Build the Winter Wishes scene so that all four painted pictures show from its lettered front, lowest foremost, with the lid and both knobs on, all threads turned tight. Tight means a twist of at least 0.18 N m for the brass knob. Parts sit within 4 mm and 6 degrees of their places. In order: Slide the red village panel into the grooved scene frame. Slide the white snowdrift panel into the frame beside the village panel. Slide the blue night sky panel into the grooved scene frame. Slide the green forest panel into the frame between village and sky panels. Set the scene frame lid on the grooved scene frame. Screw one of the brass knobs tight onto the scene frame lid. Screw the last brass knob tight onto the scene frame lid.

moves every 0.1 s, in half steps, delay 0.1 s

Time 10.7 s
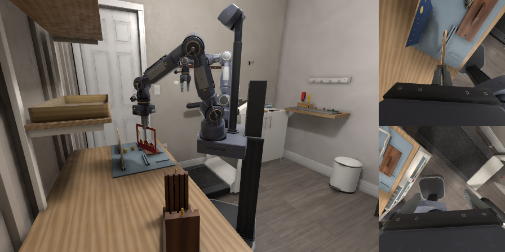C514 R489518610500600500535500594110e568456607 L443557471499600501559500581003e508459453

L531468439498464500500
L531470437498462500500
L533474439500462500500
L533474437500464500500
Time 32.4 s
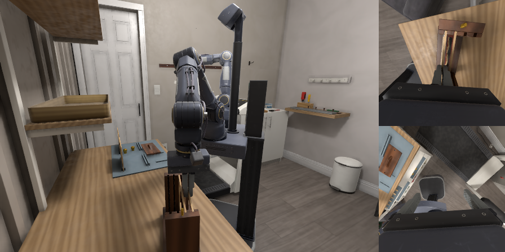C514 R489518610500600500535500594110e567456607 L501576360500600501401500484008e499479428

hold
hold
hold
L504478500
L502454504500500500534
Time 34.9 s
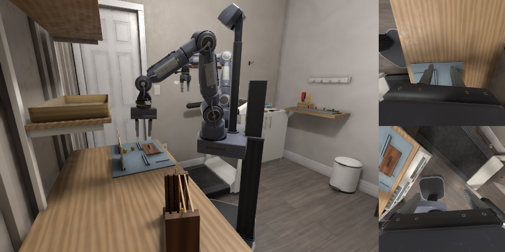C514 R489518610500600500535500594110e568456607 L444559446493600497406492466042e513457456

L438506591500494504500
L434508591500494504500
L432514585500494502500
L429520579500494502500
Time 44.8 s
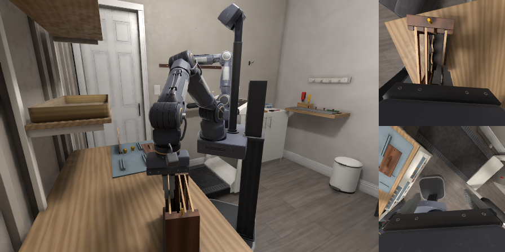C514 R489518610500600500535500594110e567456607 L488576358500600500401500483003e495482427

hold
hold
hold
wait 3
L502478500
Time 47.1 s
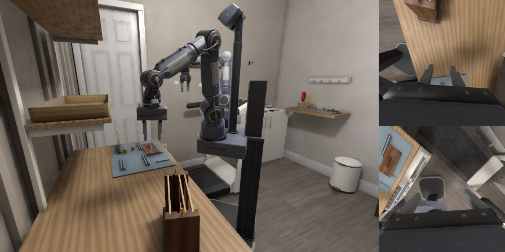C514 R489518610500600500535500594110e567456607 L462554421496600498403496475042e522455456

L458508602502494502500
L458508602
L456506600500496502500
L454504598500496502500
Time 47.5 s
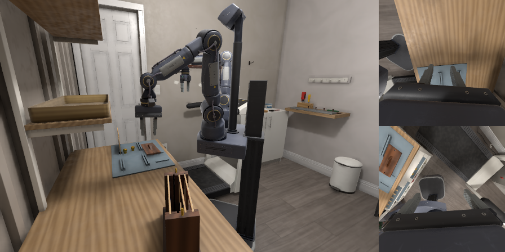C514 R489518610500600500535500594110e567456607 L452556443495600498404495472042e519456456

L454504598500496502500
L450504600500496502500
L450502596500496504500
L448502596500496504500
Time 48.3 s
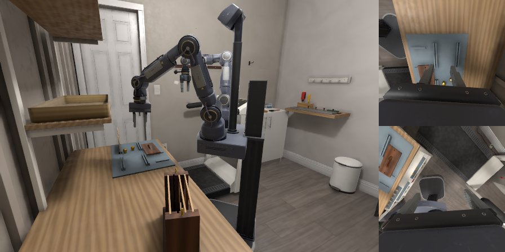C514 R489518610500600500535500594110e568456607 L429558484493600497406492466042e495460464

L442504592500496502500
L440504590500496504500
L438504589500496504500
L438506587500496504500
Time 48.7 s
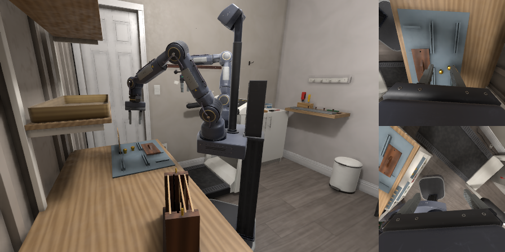C514 R489518610500600500535500594110e568456607 L416559503492600496408491463042e482466475

L436510585e438546557
L433516581500496502500e438554557
L431524577500496502500
L427534569500496504500
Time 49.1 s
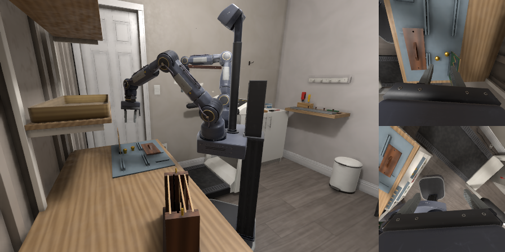C514 R489518610500600500535500594110e568456607 L401562522491599495409490460042e468477489

L428540551
L439542529502498504500
L455538512502498502500
L474526499
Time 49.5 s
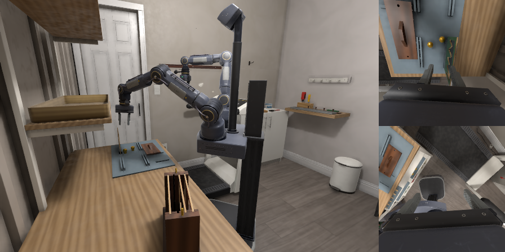C514 R489518610500600500535500594110e568456607 L387570532490599495410489458042e459492498

L486516495
L492510496500500502500
L494508496
L498504498
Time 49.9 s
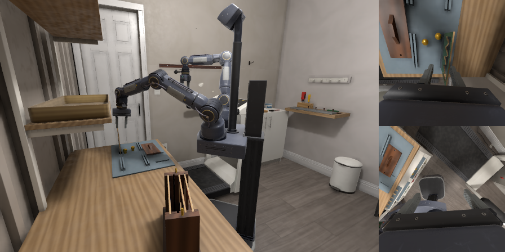C514 R489518610500600500535500594110e568456607 L384574531490599495410488458042e457495499

hold
hold
L502498498
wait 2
L502500498
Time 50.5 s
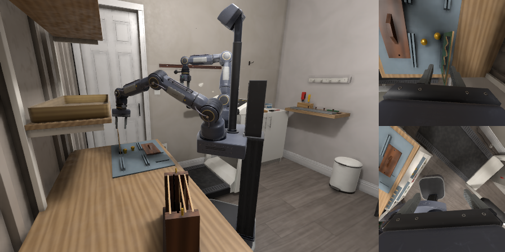C514 R489518610500600500535500594110e568456607 L383574531489599495410488458042e457495499

L502500496
hold
hold
hold
L492510494
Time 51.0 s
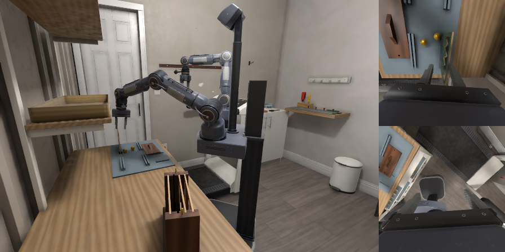C514 R489518610500600500535500594110e568456607 L383575531489599495410488458042e457495499

L482522489500498500500
L483532487
L488530492
L494518496500500502500
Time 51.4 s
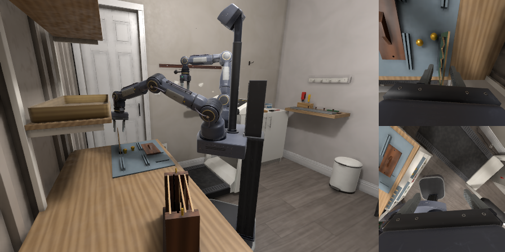C514 R489518610500600500535500594110e568456607 L380581529490599495410488457042e454500499

hold
hold
L502498500500500500460
L502498500500500500460
L502498500500500500460
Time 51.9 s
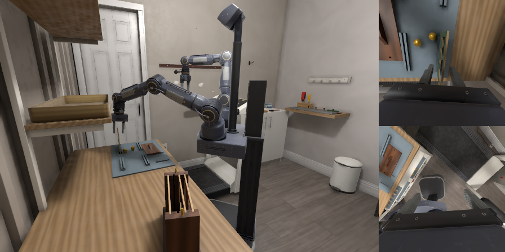C514 R489518610500600500535500594110e568456607 L380582529489599495410488457042e454501499

hold
L502498498
L502498498500500500473
hold
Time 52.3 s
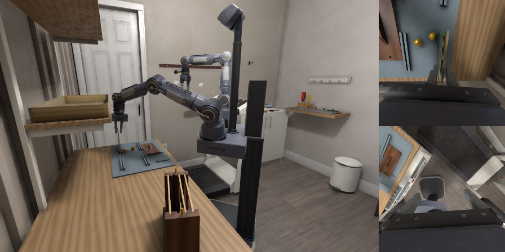C514 R489518610500600500535500594110e568456607 L380582529489599495410488457006e454501499

L502498498
L500498498500500502500
hold
hold
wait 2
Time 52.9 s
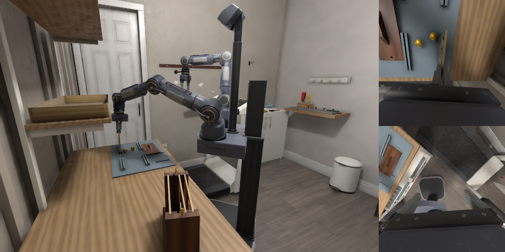C514 R489518610500600500535500594110e568456607 L380582529490599495410489457003e454501499

L504480498
L512462501
L534452495
L559454488500502500500
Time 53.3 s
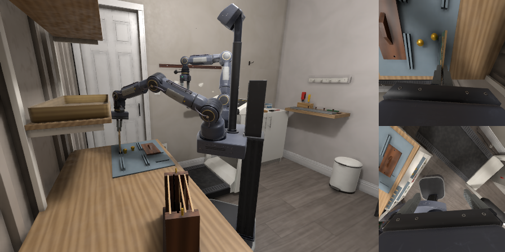C514 R489518610500600500535500594110e568456607 L383576529489599495410488457003e457495498

L579456471500504498500e544420452
L590460454500504498500
L593466440500504498500
L589472434500504496500
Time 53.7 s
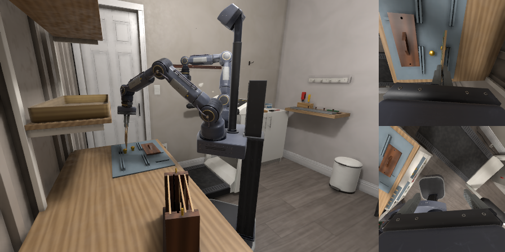C514 R489518610500600500535500594110e568456607 L401568520489599495409488460003e469477486

L587476428500504496500
L585478424500504496500
L581480419500504496500
L576484415500504496500
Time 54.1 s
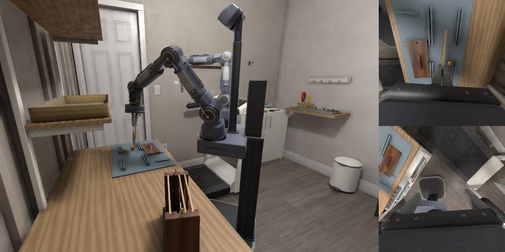C514 R489518610500600500535500594110e568456607 L419563504491600496408490463003e483465474

L568486409500504498500
L564486403500504498500
L560486398500504498500
L552486400500504496500
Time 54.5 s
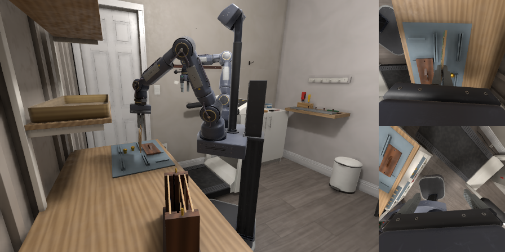C514 R489518610500600500535500594110e568456607 L432560484492600497406491466003e498459463

L548486396500504496500
L544484398500504498500
L544482396500504498500
L542478396500504498500
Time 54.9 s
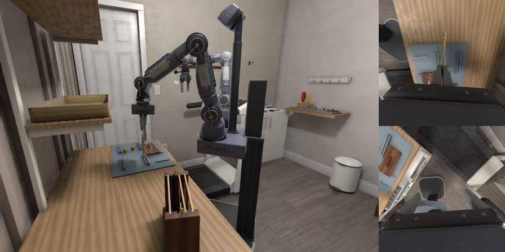C514 R489518610500600500535500594110e568456607 L442557462493600497405493469003e512457457

L542476398500504498500
L542472398498504498500
L544468398498504498500
L544466402500504498500
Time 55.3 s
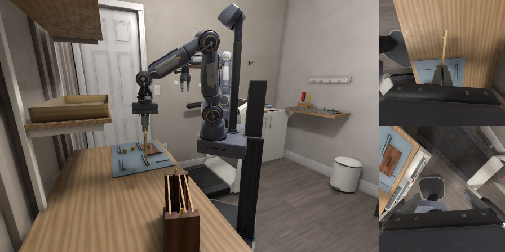C514 R489518610500600500535500594110e567456607 L451552441495600498404494472003e521455456

L548462400500504498500
L548460404500504498500
L548460406
L548458404500504498500
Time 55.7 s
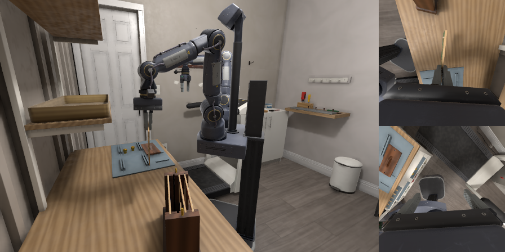C514 R489518610500600500535500594110e567456607 L460544420496600498403495474003e526455457

L550458404500504498500
L550458404500504498500
L550460406500504498500
L550460404498504498500
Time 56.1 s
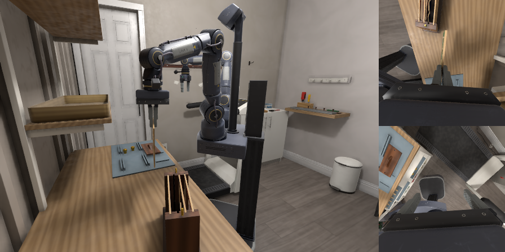C514 R489518610500600500535500594110e568456607 L471535400497600499403497477003e522455457

L552462404498504498500
L552468406500504498500
L552476402500504498500
L552486400500504498500
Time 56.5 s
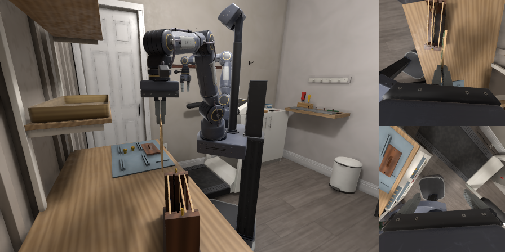C514 R489518610500600500535500594110e568456607 L481528379498600499402498480003e510459452

L552504402500504498500
L548524412498504498500e463552432
L537540435498504498500e480542445
L524544461
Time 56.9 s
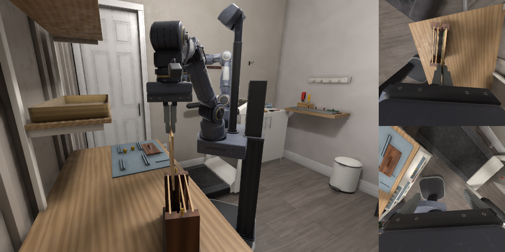C514 R489518610500600500535500594110e568456607 L491533360500600500401500483003e501470438

L511534482
L504522496500500500500
L502512500
L502510502
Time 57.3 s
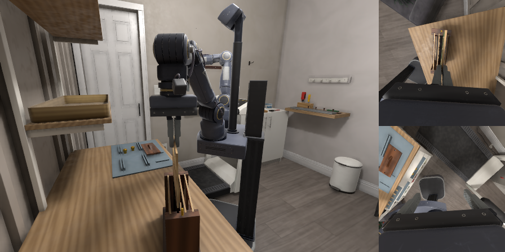C514 R489518610500600500535500594110e567456607 L492538358500600500401500483003e500472436

L502506502
hold
L502498502
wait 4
L502496504
hold
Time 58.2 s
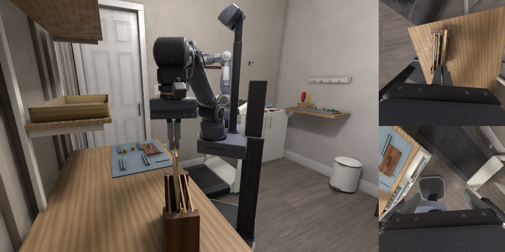C514 R489518610500600500535500594110e567456607 L492540358500600500401500483003e500472436

hold
hold
L504508502
L504518502
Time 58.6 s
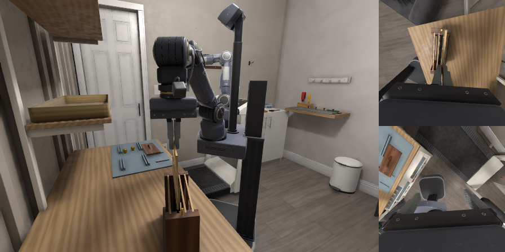C514 R489518610500600500535500594110e567456607 L492539358500600500401500483003e500472436

L502526504
L502528502
L502544502
L502560500
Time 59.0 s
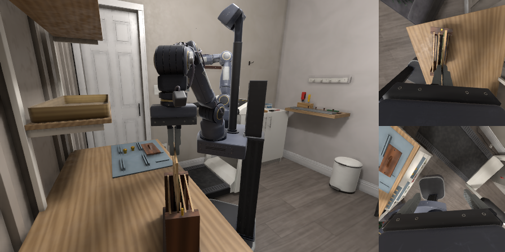C514 R489518610500600500535500594110e567456607 L492546358500600500401500484003e498473435

L502576502
L504586502
L504584502
L502576502
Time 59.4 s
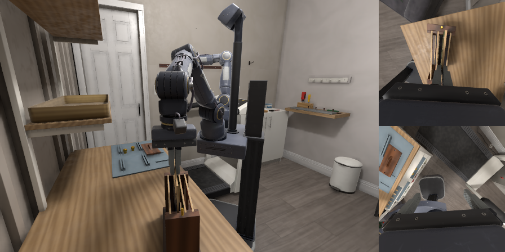C514 R489518610500600500535500594110e567456607 L492563359500600500401500483003e496478431

L502554500
L502538502
L502526502
L502520502
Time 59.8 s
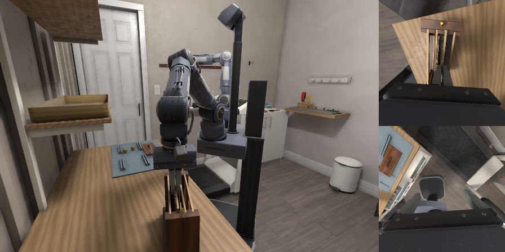C514 R489518610500600500535500594110e567456607 L492574359500600500401500484003e494481429

hold
L502502502
hold
hold
L502502502500500500510
L502502502500500500506
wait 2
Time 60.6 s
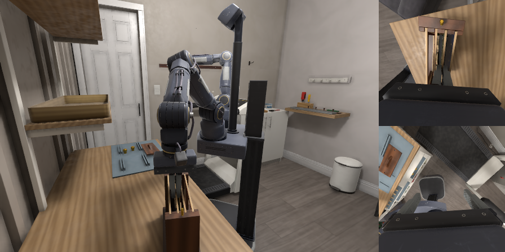C514 R489518610500600500535500594110e567456607 L492576358500600500401500483003e494482428

hold
hold
hold
hold
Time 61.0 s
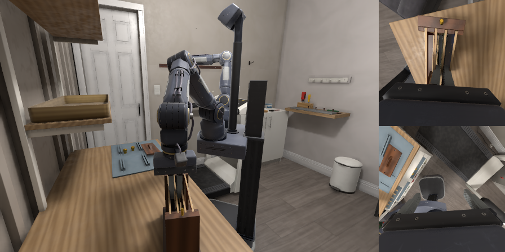C514 R489518610500600500535500594110e567456607 L492577359500600500401500483008e493482428

L502476500
L502452504500500500532
L497430518
L490424538498498500500
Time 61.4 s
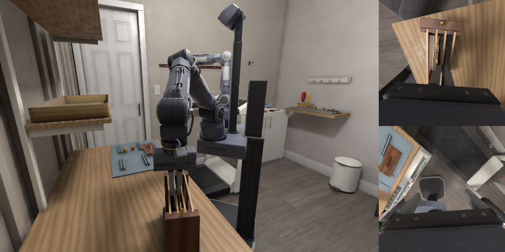C514 R489518610500600500535500594110e567456607 L492570359500600500401500483008e495478432

L481434567498496500500
L476452591500494500500
L474468603500494500500
L473482609500494500500
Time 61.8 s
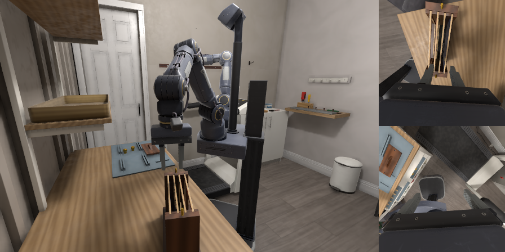C514 R489518610500600500535500594110e567456607 L487558374500600498402500480040e502464446

L475492613
L475498613502496500500
L475504611502494500500
L477508609
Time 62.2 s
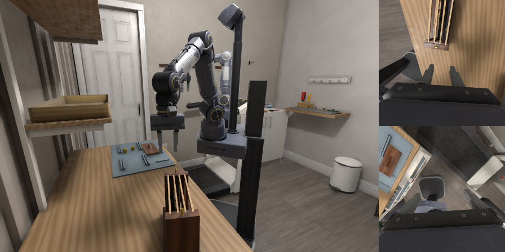C514 R489518610500600500535500594110e567456607 L481557398500600498403500477040e518456456

L477512611500496500500
L477514609500494500500
L473516609500494500500
L473518607500494500500
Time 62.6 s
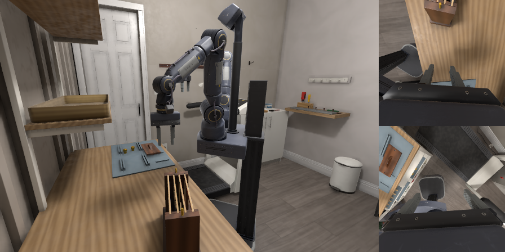C514 R489518610500600500535500594110e567456607 L476560422500600498404500473040e529455457

L471518607502494500500
L469518607502494500500
L467518609
L465516607500496500500
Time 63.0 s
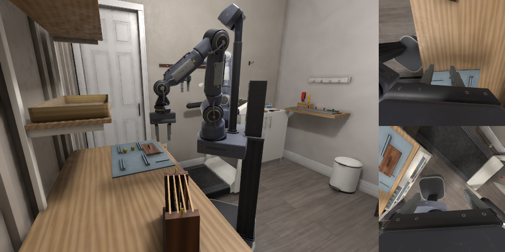C514 R489518610500600500535500594110e567456607 L469564445501600498405500470040e527455456

L464514605500494500500
L459514606500494500500
L458514604502494500500
L456514602502494500500
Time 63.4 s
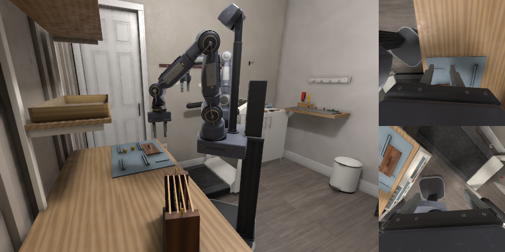C514 R489518610500600500535500594110e568456607 L460567468501600497406500467040e514456457

L456514600500494500500
L454516604
L454518600500496502500
L452518600502494502500
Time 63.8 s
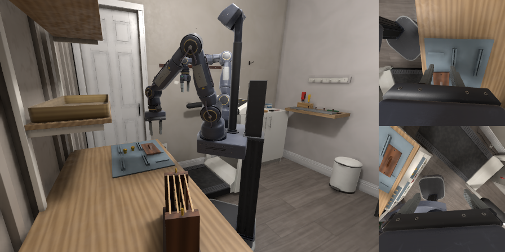C514 R489518610500600500535500594110e568456607 L450571489502600497407501463040e497459464

L452520600502494502500
L454524598500496500500
L456530596500496500500
L458538596500494500500
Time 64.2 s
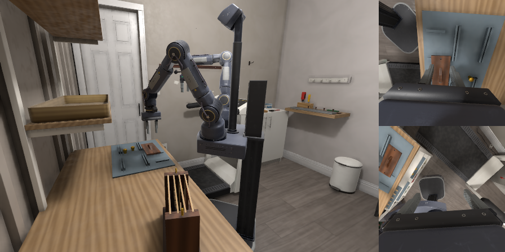C514 R489518610500600500535500594110e568456607 L440576511502600496408500460040e481466478

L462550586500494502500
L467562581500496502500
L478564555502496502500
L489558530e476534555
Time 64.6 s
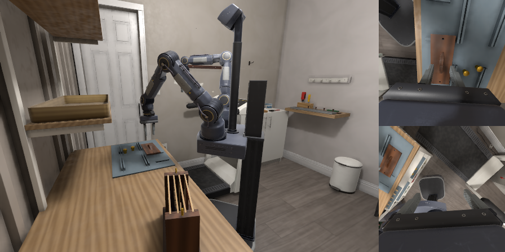C514 R489518610500600500535500594110e568456607 L432588529502600496410500456040e470476492

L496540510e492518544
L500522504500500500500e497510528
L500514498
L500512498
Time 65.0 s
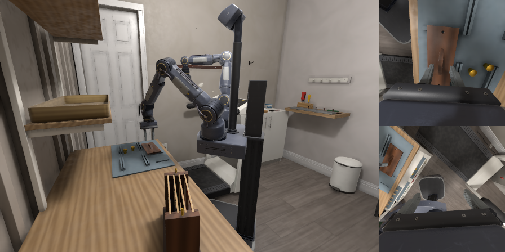C514 R489518610500600500535500594110e568456607 L431596532502600496410500455040e469479499

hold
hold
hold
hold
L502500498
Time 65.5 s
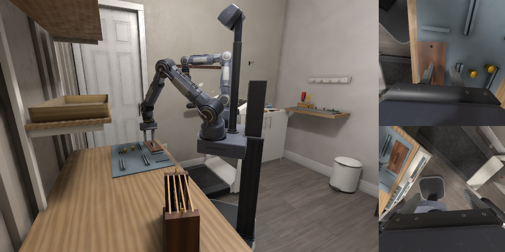C514 R489518610500600500535500594110e568456607 L431597532502600496410500455040e468479499

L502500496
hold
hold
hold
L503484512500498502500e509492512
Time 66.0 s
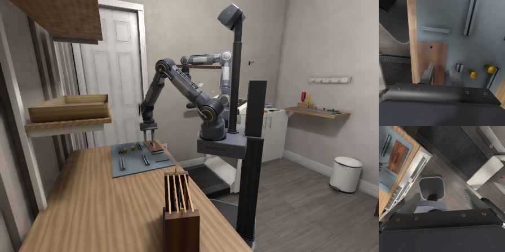C514 R489518610500600500535500594110e568456607 L431597531502600496410500456040e468479499

L505472528502496502500e523484527
L508470550504496502500e528486545
L509478564504496504500e530494557
L510502558e520506559
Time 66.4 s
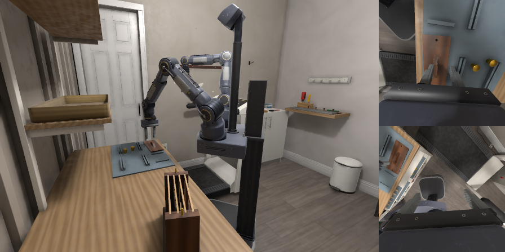C514 R489518610500600500535500594110e568456607 L432592541500600498412499453040e474477507

L506524538502498502500e508516552
L503526518502498502500e502516536
L502518506e501512520
L502512500e498508510
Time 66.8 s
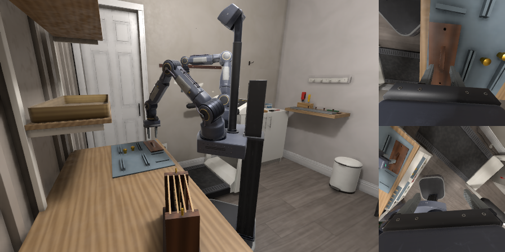C514 R489518610500600500535500594110e568456607 L432597547499600499412499452040e475479515

L502510496e496508506
L500506496
L500502498
hold
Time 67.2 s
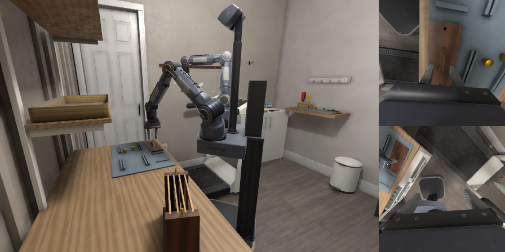C514 R489518610500600500535500594110e568456607 L432598547499600499412499452040e475480516

hold
L500512498
L500526498
L500534498502498498500
L502538498
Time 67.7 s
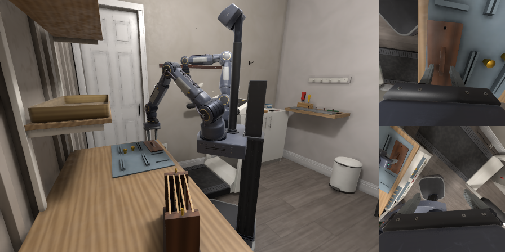C514 R489518610500600500535500594110e568456607 L432602547499600499412499452040e472483517

L500534498
L502528498
L502514500
hold
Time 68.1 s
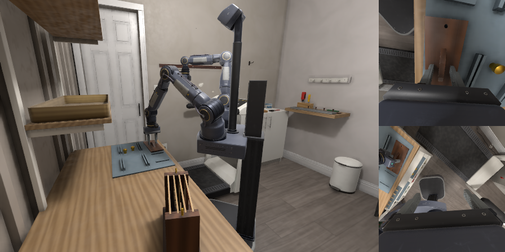C514 R489518610500600500535500594110e568456607 L432609546500600500413500451040e470487519

hold
L502498498500500500460
hold
hold
hold
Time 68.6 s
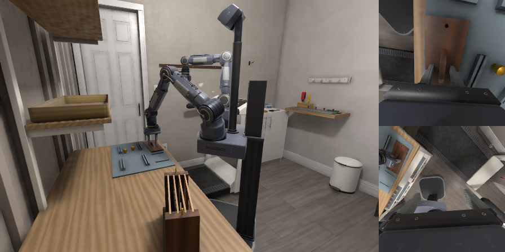C514 R489518610500600500535500594110e568456607 L432609547500600500413500451033e470487519

L500498498
hold
hold
hold
